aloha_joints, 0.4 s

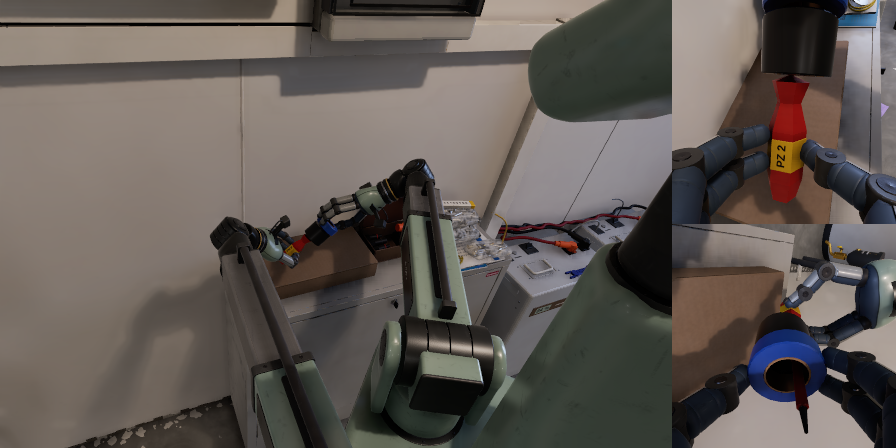R joints 73 91 81 51 -98 -118, 366 -565 202, 70 35 -62, 34 60 73, 49, tips 0 -32 145, 12 35 146, -12 33 146. L joints -47 85 241 48 -65 -3, 439 -492 136, -25 -73 -64, -83 49 -24, 21, tips 0 20 145, 12 -19 146, -12 -19 146. Torso joints 537. Camera 111 293 907, 21 -75 -62, -93 -36 12
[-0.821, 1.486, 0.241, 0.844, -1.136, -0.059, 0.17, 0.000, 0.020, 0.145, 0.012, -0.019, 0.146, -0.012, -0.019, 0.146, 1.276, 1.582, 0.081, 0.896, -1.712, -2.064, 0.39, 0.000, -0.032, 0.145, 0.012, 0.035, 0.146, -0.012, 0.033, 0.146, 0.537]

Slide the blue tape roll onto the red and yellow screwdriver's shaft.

[-0.821, 1.486, 0.241, 0.847, -1.136, -0.060, 0.05, 0.000, -0.004, 0.134, 0.012, 0.000, 0.139, -0.012, -0.001, 0.139, 1.277, 1.583, 0.081, 0.895, -1.714, -2.064, 0.29, 0.000, -0.033, 0.145, 0.012, 0.036, 0.146, -0.012, 0.033, 0.146, 0.537]
